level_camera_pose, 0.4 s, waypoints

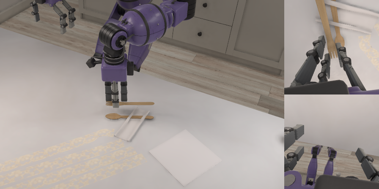R -302 675 1236, 0 100 0, -90 0 43, 128. L -43 802 965, 5 100 0, 0 0 -100, 23. Camera 862, 4 63 78, 100 -6 0
R424669559500600500410500543128 L489700491505600500500500400023

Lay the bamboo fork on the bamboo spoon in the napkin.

L489704487505600500500500400021
